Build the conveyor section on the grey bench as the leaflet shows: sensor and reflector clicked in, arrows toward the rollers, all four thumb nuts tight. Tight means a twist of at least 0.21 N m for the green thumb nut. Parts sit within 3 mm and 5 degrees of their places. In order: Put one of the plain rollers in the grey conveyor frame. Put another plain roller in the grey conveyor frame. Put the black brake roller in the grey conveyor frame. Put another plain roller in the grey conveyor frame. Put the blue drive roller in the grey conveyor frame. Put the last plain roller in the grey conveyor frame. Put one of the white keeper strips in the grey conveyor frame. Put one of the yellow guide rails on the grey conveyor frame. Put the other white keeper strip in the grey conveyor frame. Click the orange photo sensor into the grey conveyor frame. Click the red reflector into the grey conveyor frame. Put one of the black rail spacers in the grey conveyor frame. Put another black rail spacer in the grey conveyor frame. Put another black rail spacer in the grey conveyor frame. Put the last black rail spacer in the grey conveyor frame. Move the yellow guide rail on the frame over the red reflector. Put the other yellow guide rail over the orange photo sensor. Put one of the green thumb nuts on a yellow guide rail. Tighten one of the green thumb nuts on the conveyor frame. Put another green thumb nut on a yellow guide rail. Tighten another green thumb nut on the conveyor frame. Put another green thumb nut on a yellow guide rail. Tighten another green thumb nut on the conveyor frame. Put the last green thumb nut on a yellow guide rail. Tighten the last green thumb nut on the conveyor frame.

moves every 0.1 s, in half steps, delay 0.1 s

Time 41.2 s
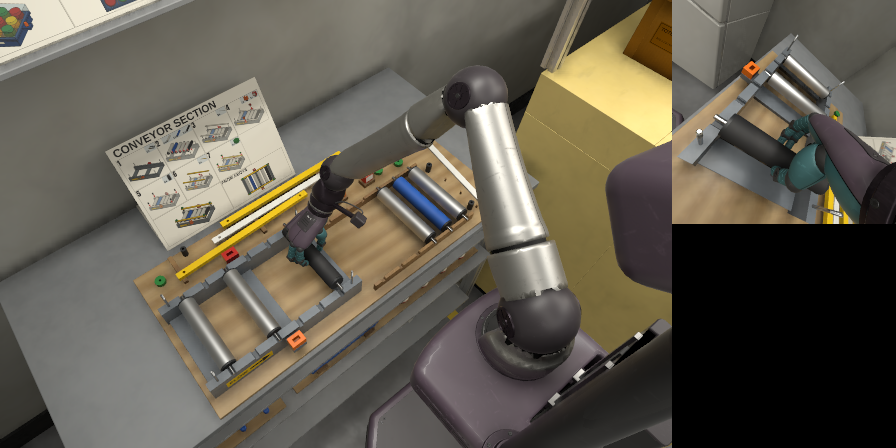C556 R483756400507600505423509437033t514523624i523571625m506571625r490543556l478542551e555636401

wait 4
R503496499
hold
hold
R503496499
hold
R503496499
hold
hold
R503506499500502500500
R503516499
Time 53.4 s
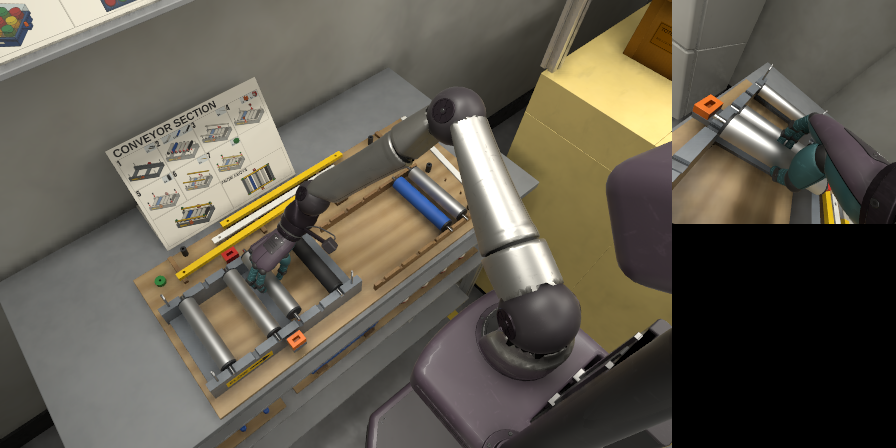C556 R460756381487599490423483438033t515523624i524571626m506571625r490543556l478542551e551650405

hold
R503498499
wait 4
R504498500
hold
hold
hold
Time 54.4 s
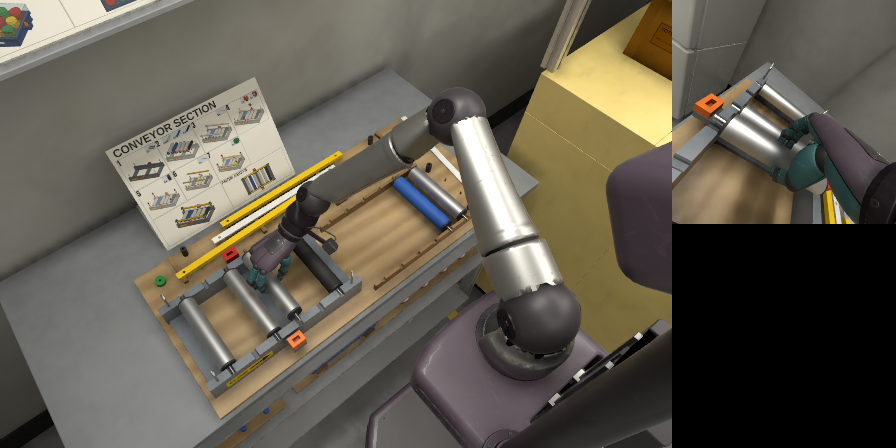C556 R460757381487599490423483438033t515523624i524571626m506571625r490543556l478542551e551651405

hold
hold
R502496501
hold
hold
R503496499
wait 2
R503506499
R501516498502500501500
R501524498
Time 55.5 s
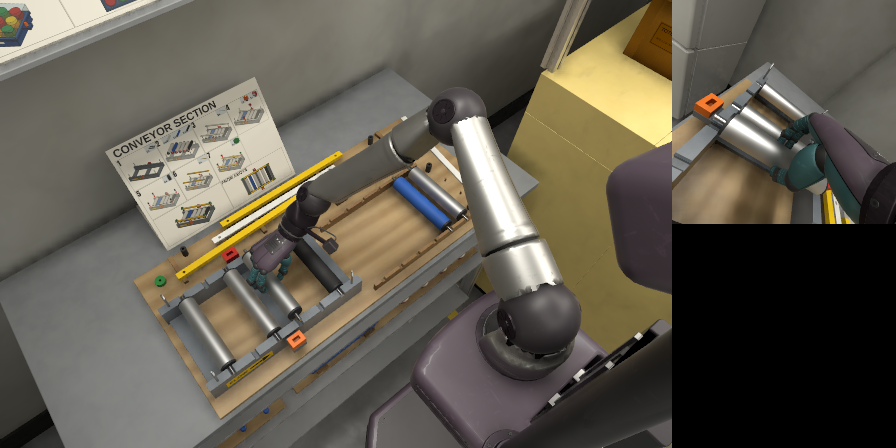C556 R460757381487599490423483438033t515523624i524571626m506571625r490543556l478542551e551651405

R501526498
R503524499
R503522499
R503516499
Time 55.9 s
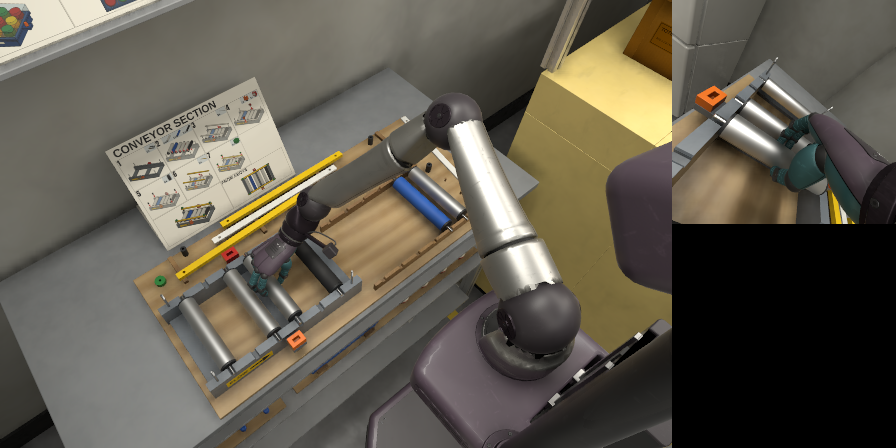C556 R460762381486599490423483438033t515523624i524571626m506571625r490543556l478542551e550654406

Rt501525492m500489496
hold
hold
R503500499500498500500t501519495i499490498m500491497
Rt500507499i500497499m500497499
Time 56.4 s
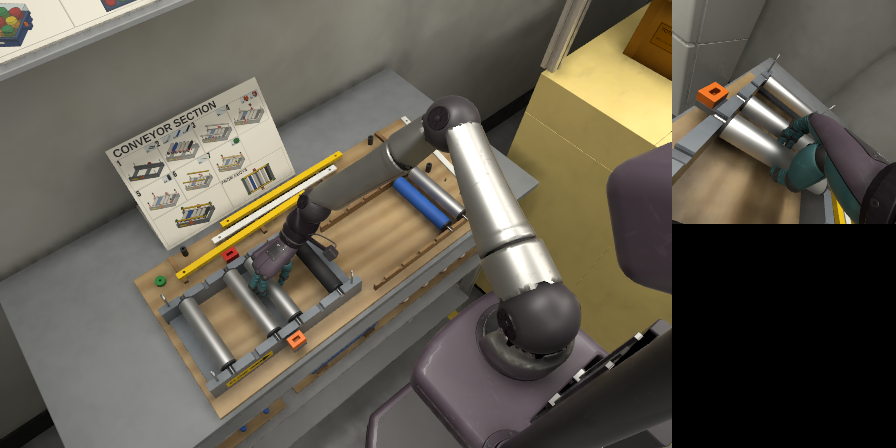C556 R460763381486599490423483438033t515523624i524571626m506571625r490543556l478542551e550656406

Rt500499500i500501500m500501500
Rt500497500i500503500m500503500
Rt500496500i500504500m500504500
hold
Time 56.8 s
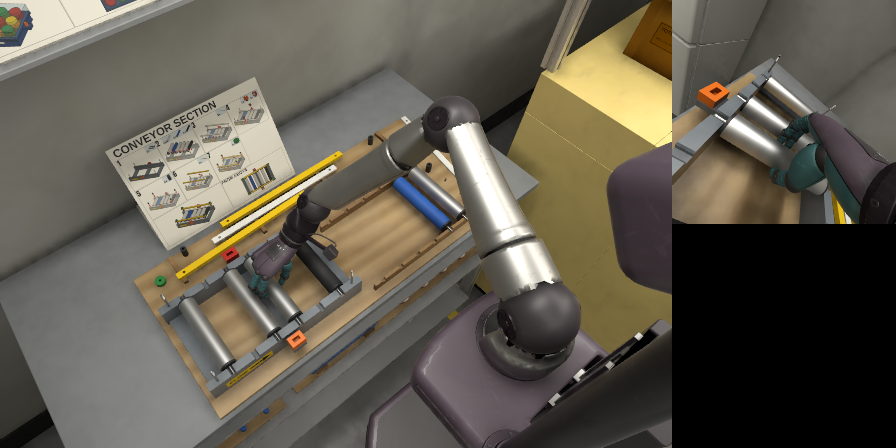C556 R460763381486599490424483438038t515520624i524573626m507573625r490543556l478542551e550656406

Ri500501500m500501500r500499501l500499501
Rt500500499r500497503l500500503
Rt500501500r500498506l500499504
R503494499r500499504l501498506
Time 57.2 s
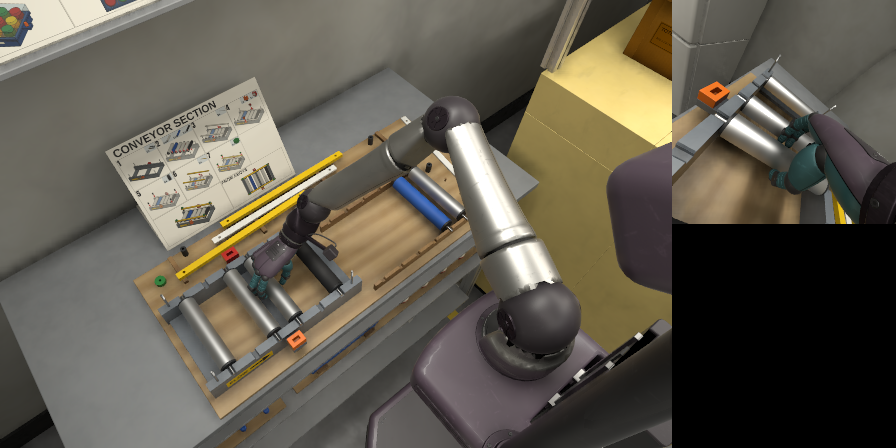C556 R460764381487599490424483438042t515518624i524575626m507575625r490540558l478542553e550656406

R503478499r500500503
R504458500r500500502l500500502
R516446509501500498500r500500502l500500502
R534446522503500497500r500500502
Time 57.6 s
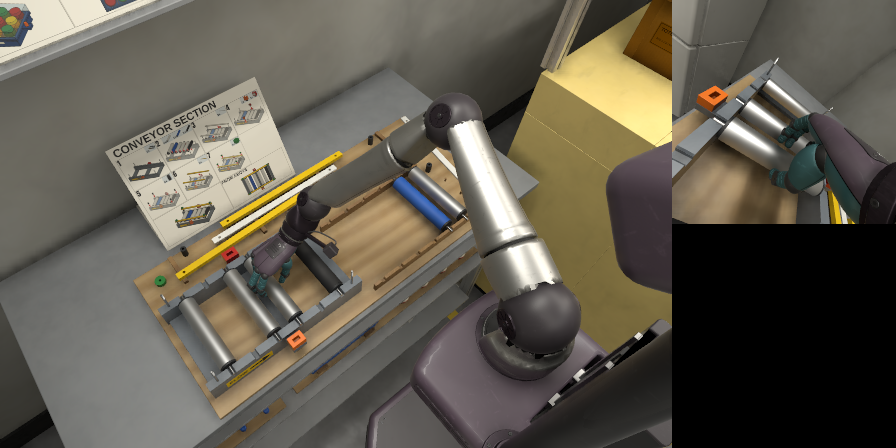C556 R460760382486599490424483438041t515519624i524575626m507575625r490540562l478540558e550654406

R562454542505500494500r500500502l501499502
R589464560506500492500r500500502
R609476574507500490500r500500502e566448495
R619484581506500492500e572460498
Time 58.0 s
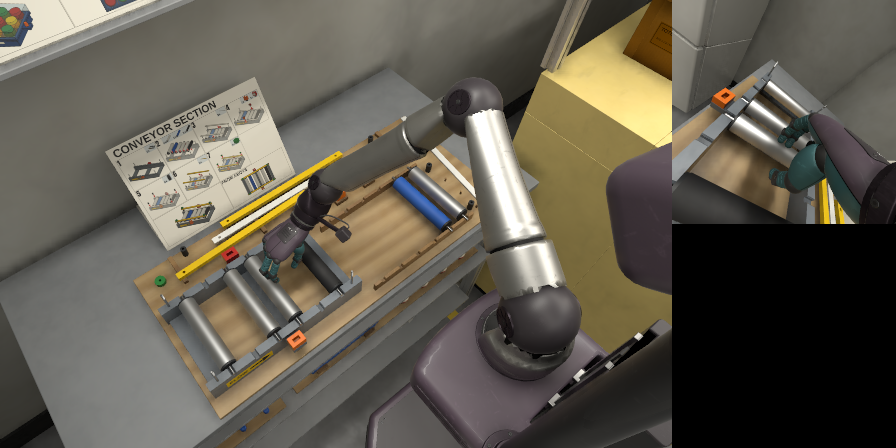C556 R470753389490599493423488437041t515519624i524575626m507575625r490540565l479539560e556645405

R624492585506500492500
R624496585503500493500
R626500586503500493500
R624502585505500494500
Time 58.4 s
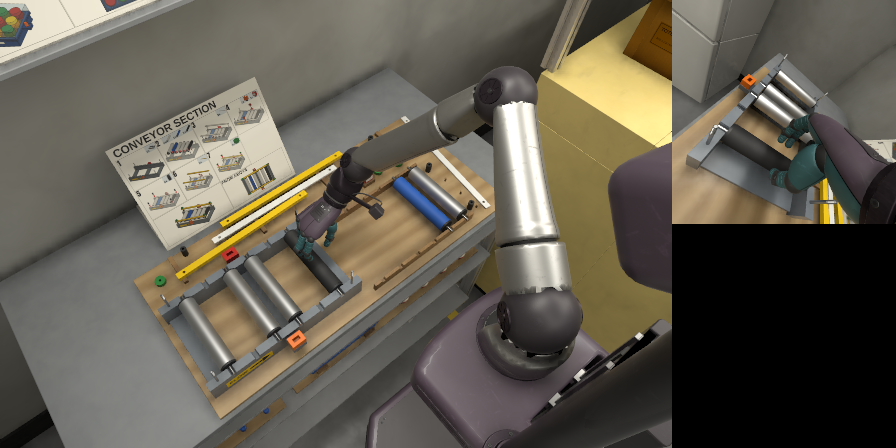C556 R489752402494600496423493437041t515519624i524575626m507575625r490540566l479539560e569640405

R624504585505500494500
R624506585t500499500i500501500m500501500
R626508586502500495500
R625508583502500495500
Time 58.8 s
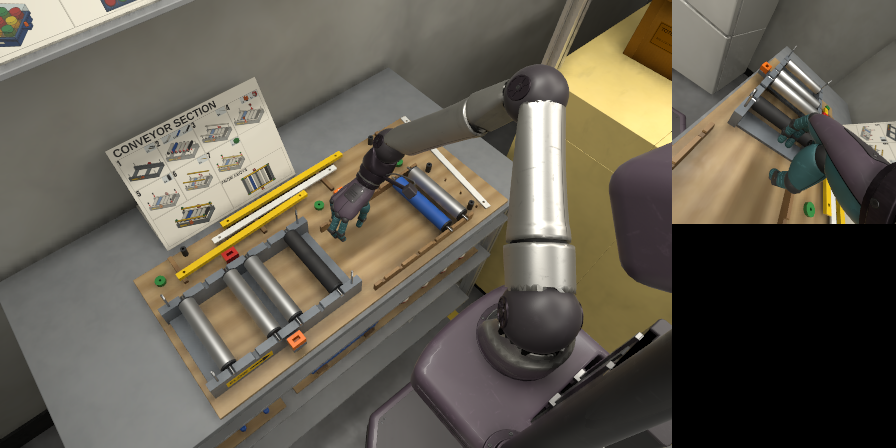C556 R509753416496600498422496437042t515518624i524575626m507575625r490540566l479539560e580639405

R625508583503502493500
R625508583505502494500
R624510585505500494500e538516500
R622512584505500494500
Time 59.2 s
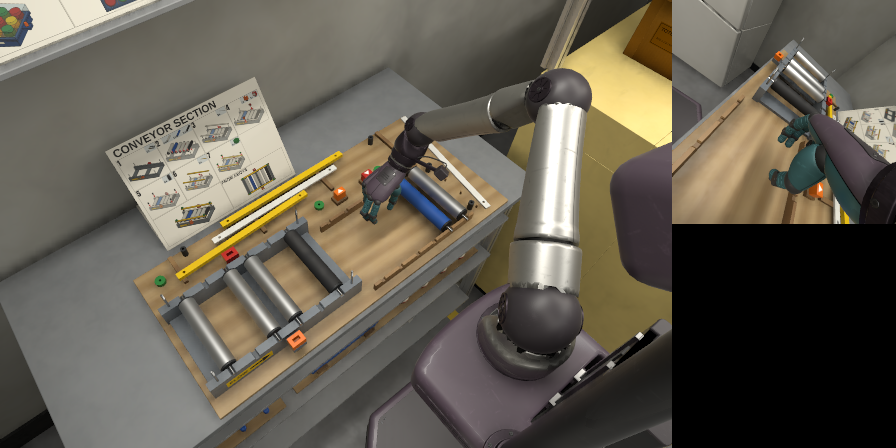C556 R529754430499600500422500437043t515518624i524576626m507576625r490540566l479539560e590641404

R620514584506500492500
R615518579507500490500
R600520565507500490500
R578522551506500492500
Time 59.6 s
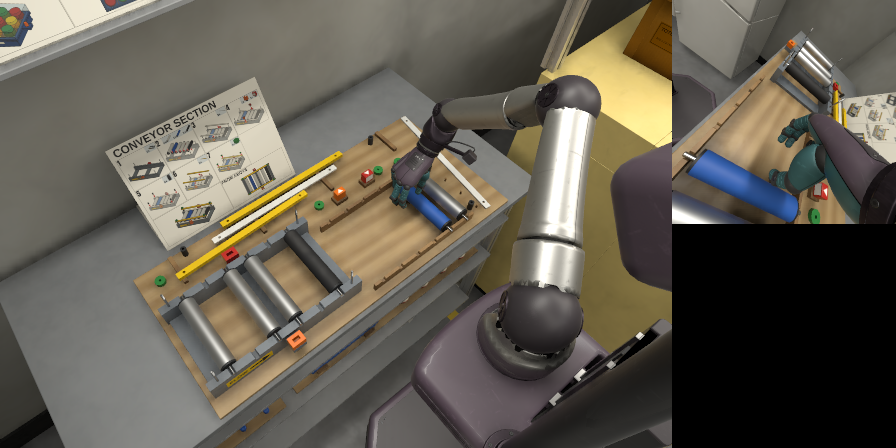C556 R548757444504600503422505437043t515518624i524576626m507576625r490540566l479539560e595644405

R548524531
R526524516
R509518504
hold
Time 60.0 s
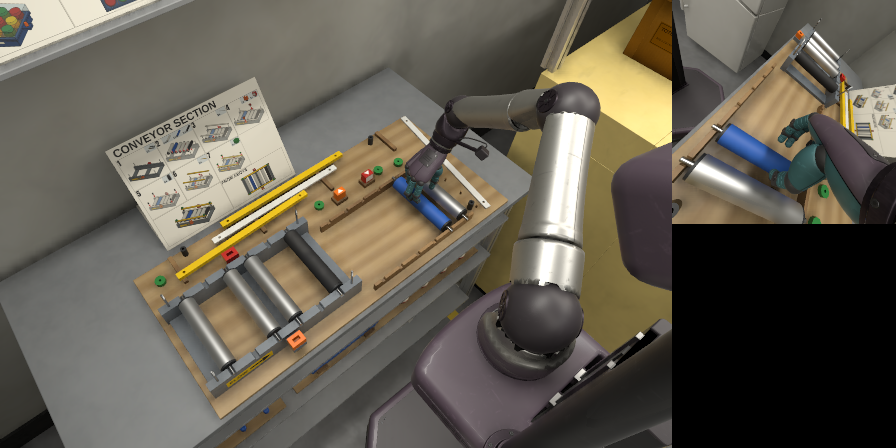C556 R556761450506600505422508438043t515518624i524576626m507576625r490540566l479539560e597649406

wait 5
R499498497
R497498497
hold
hold
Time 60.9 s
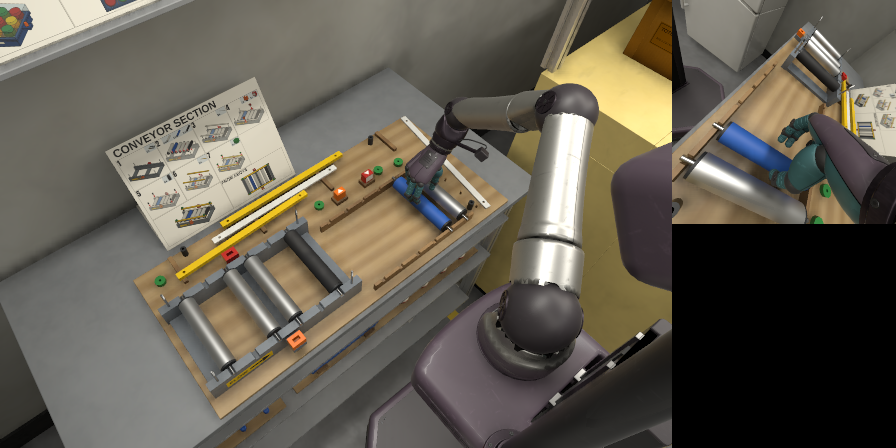C556 R556761450506600505422508438043t515518624i524576626m507576625r490540566l479539560e597650406

hold
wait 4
R501516498
R502532496
R500542496
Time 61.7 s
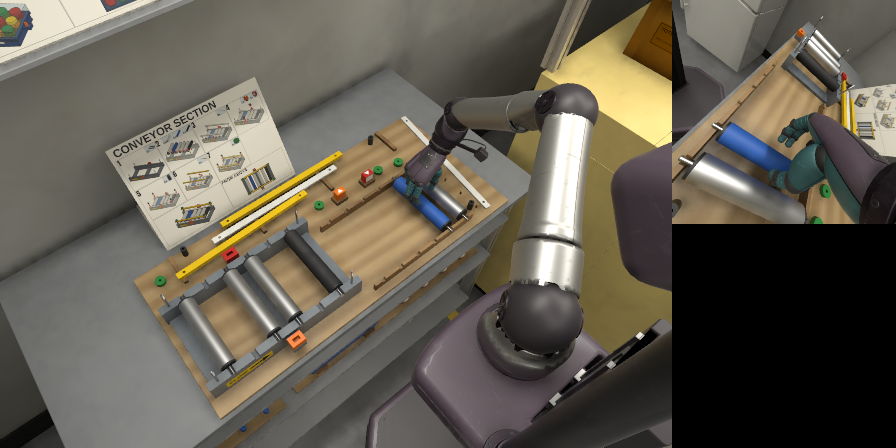C556 R556762450506600505422508438043t515518624i524576626m507576625r490540566l479539560e597650406

R500542496501500498500
R499536497
R501530498
R501520498
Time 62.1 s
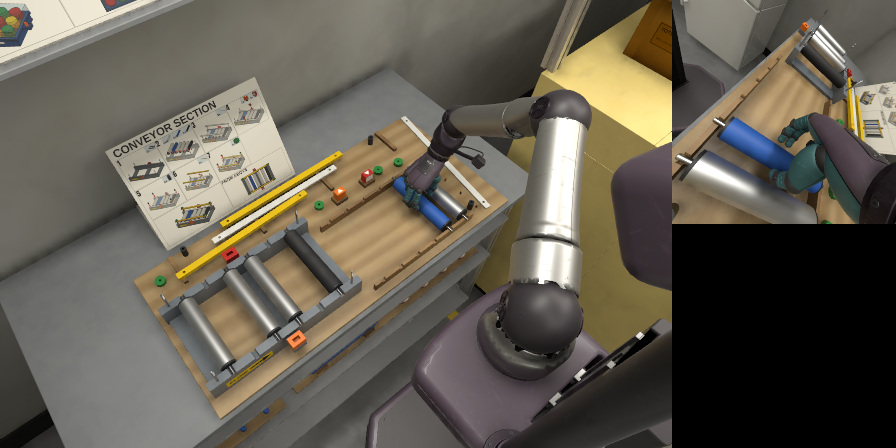C556 R556769449507600505422509438043t515518624i524576626m507576625r490540566l479539560e596655408

hold
hold
Rt500505500i500494500m500495500
hold
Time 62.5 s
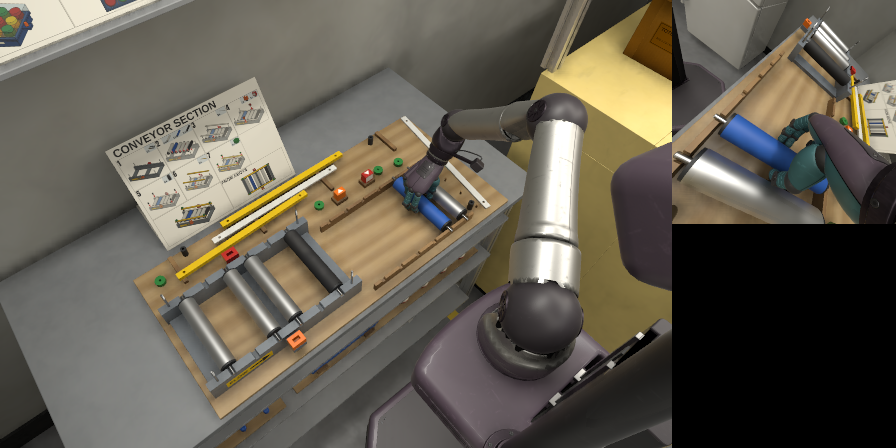C556 R556771449507600505422509438043t515518624i524576626m507576625r490540566l479539560e596657408

Rt500505500i500494500m500495500
Rt500501500i500498500m500499500
Rt501517496i499491498m499492497r500500499l500500499
Rt503533489i498483495m499484494r500500497l500500497
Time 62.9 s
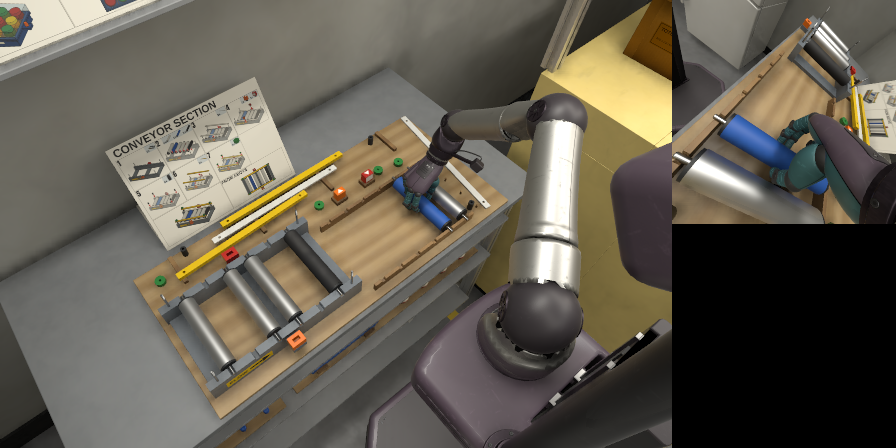C556 R556771449507600506422509438037t515521625i524572626m507572626r490540566l479539560e596657408

Rt505543481i497477492m499479491l501500497
Rt505541482r500500497
Rt505541482i497476492m499479491r500500497l501501497
Rt504539484i498477493m499480492
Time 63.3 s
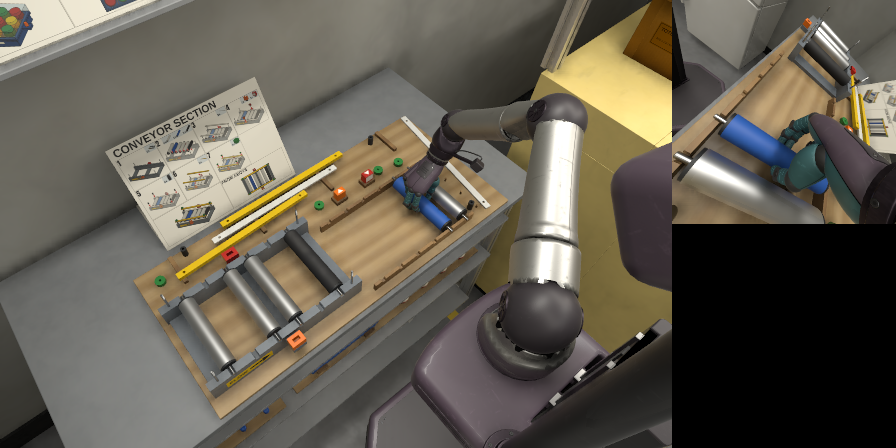C556 R556771449507600506422509438032t515524624i523571625m506571625r490540562l479539557e596657408

Rt504536486i498479494m499481493r500500497l500500498
Rt503532488i499482495m500484494r500501497l500500498
Rt502527491i499485496m500487496l500500498
R501496498t502521494i499487497m500489497r500501498l500501498
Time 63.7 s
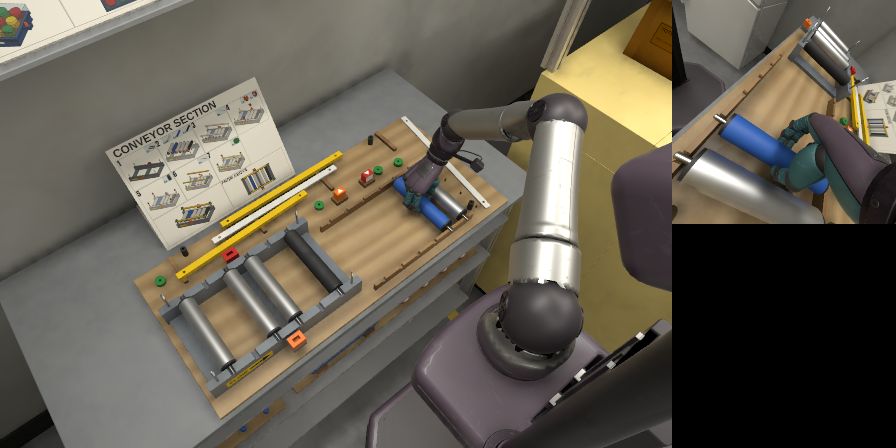C556 R556771449507600506422509438033t515524624i524571625m506571625r490540559l479540554e596657408

R501480498t501519495i498489497m500490497r500501498l500501498
R500460496
R494432493t501521494i499488497r499501499l500501499
R486414487499500502500t502524493i499486497m499488496r499501499
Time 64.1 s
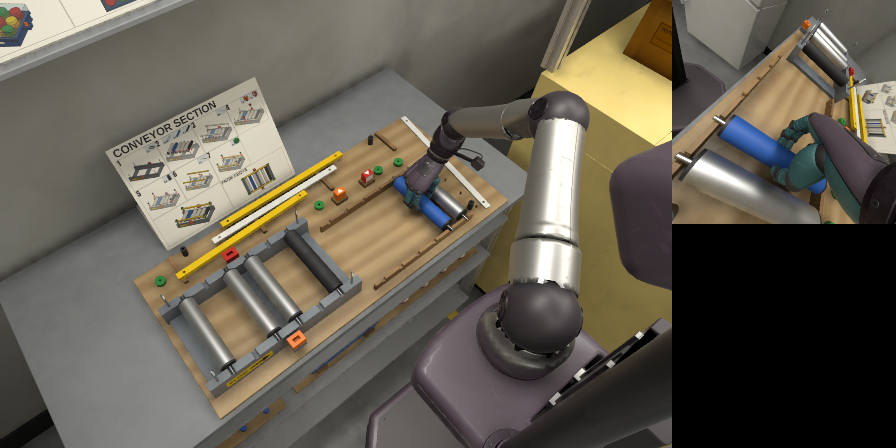C556 R556768449507600506422509438032t515523624i523570625m507571625r490541557l478541551e596655408

R464400473498500504500t503528491i498485496m499486495r499502499
R441398455497500503500t504530490i498484496m499485495
R418406438496500505500m499486495
R404422427496500505500t503529490
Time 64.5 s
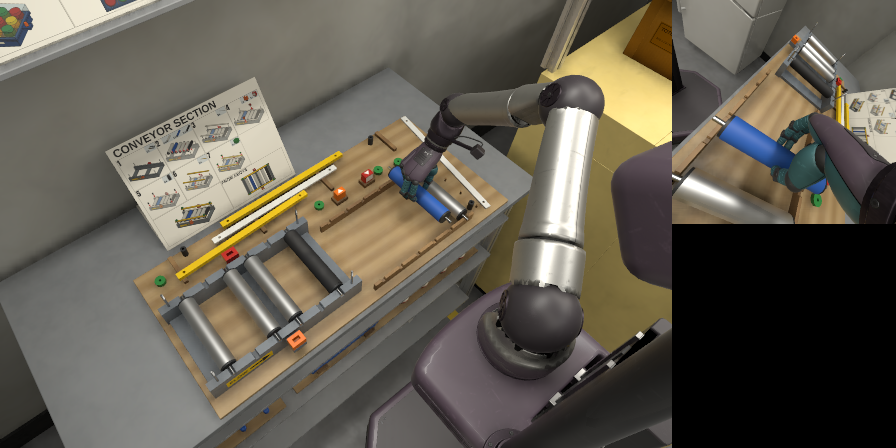C556 R550754445506600505422507438031t515523624i524570625m507570625r489543556l478542551e596644404

R395438421496500505500t503528491i498486496m499488495
R391448417496500505500t503526492i498487496m499489496
R389456416496500505500t502524493i499487497
R388462413496500505500t502523493i499488497m500490496
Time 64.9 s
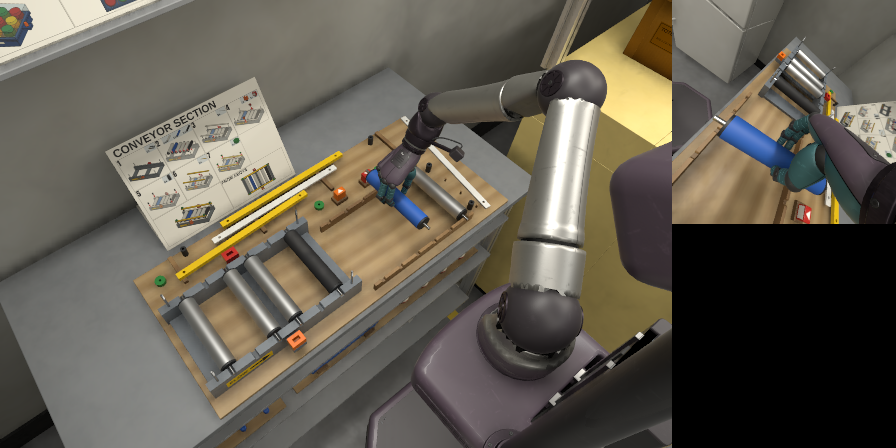C556 R533744433503600503422504437032t515523624i523570625m506570625r489543556l478542551e592634401

R386468413t502522494m500490497
R386474413498500505500i499489497m500491497
R384476412
R384480412498500505500t502521494
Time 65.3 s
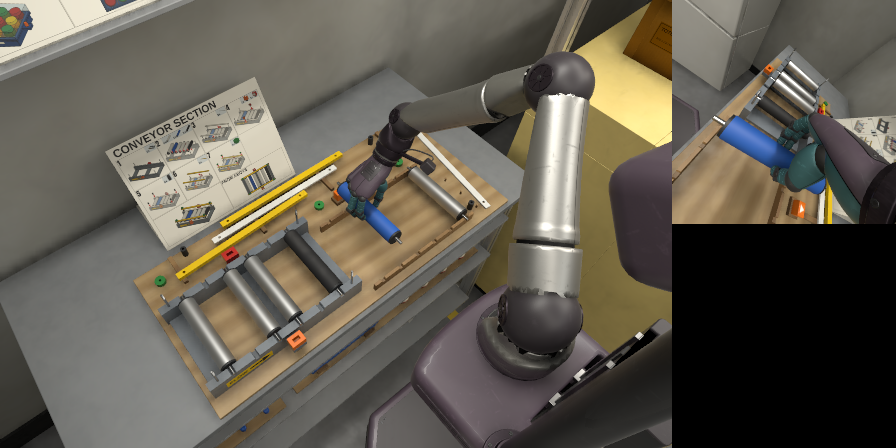C556 R515740420501600501422502437032t515523624i524570625m507570625r489543556l478542551e585628399

R384480412
R384484412497500503500t502522494
R384486412497500503500t502523493i498488497m499489496
R384488412t503524493e420498492
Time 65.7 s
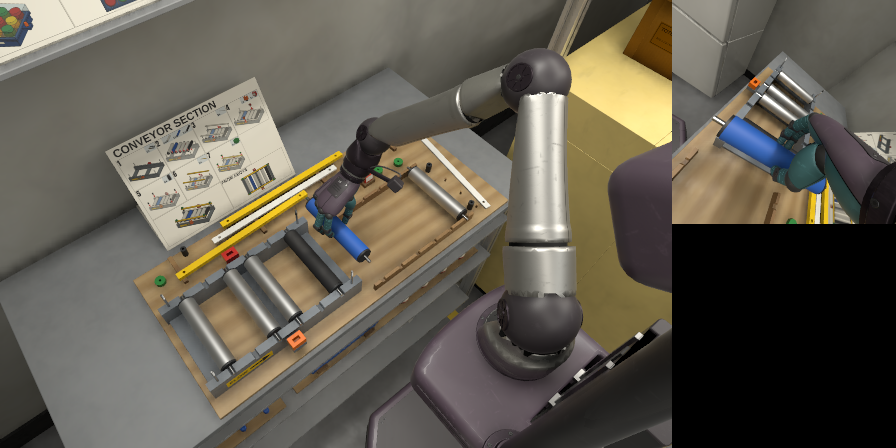C556 R496738406500600499422499437032t515523624i524570625m507570625r489543556l478542551e575626398

R384490412498500504500e416500490
R386492413498500504500i499487497e415504490
R386496413498500505500t502525493e415512490
R386498413498500505500
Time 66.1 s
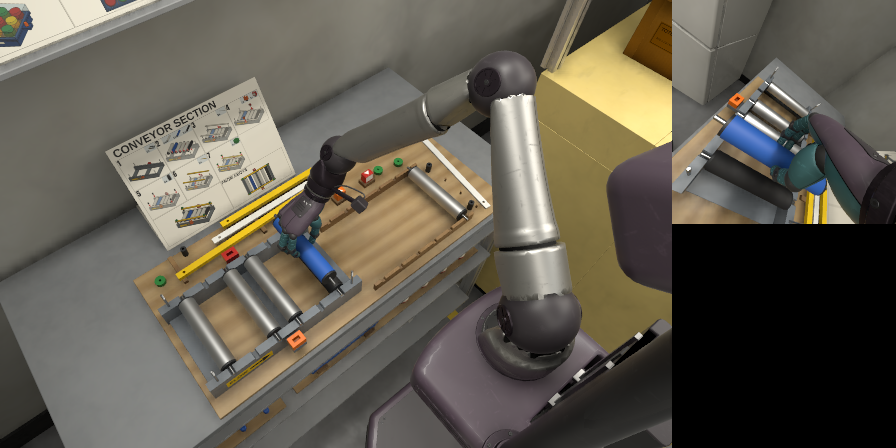C556 R477737392499600498422498437032t515523624i523570626m506570625r489543556l478542551e562626397

R386504413498500505500
R386508413498500505500t502523493
R388516413498500505500
R389526416497500507500t502522494i499488497m500490497
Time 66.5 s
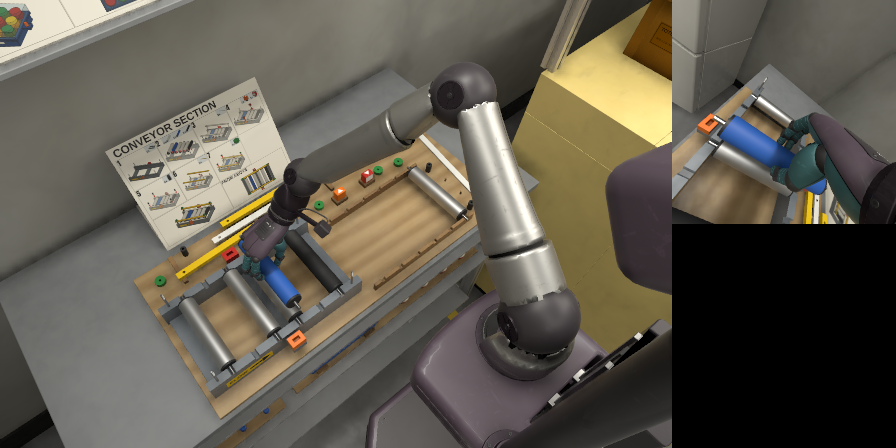C556 R458738379496600496422495437032t515523624i524570626m506570625r489543556l478542551e548629395

R395542421497500507500
R405556428495500506500t502521494i499489497
R427568443
R452570460498502505500t502520494m499491496
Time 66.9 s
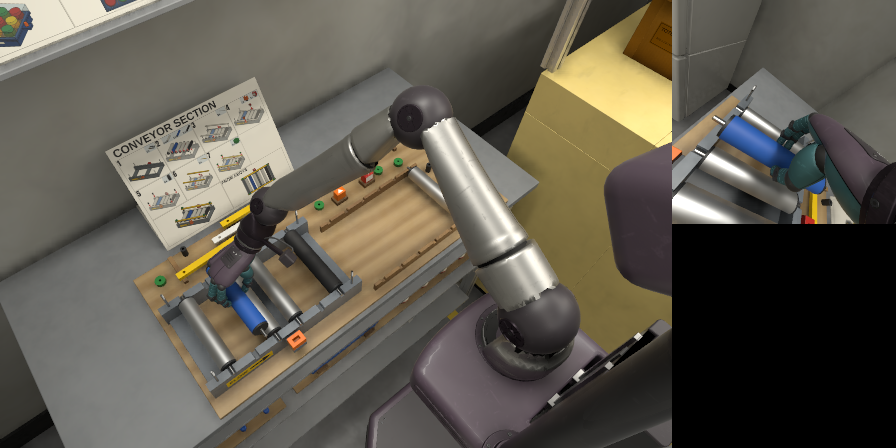C556 R441746366494600494423491437032t515523624i524570626m507570626r489543556l478542551e533638392

R477560478
R493544492
R499524497499500502500t502523493i499488497m499490496
Rt502526492i498487496m499489496
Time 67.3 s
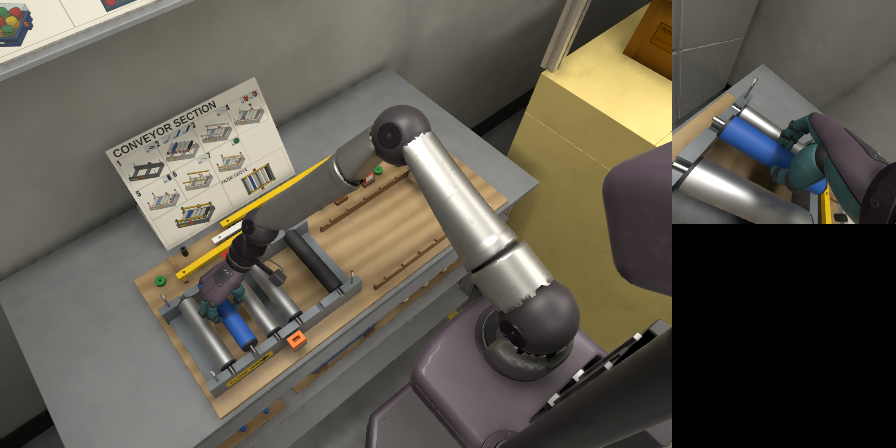C556 R436756362492599493422489438032t515523624i524570625m506570625r489543556l478542551e526648392

Rt502527491
hold
R504502500t501512496i500493499m500493499
Rt498480507i502509503m501508504r501498507l501498506
